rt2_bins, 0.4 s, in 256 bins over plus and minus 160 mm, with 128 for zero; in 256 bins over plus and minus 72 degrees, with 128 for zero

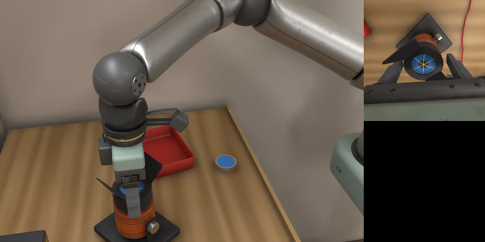R 613 78 115, 0 0 -100, -2 100 0, 86. Camera 600 577 591, -13 -82 -56, -99 16 -1

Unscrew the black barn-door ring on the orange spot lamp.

0 128 128 146 128 128 128 56
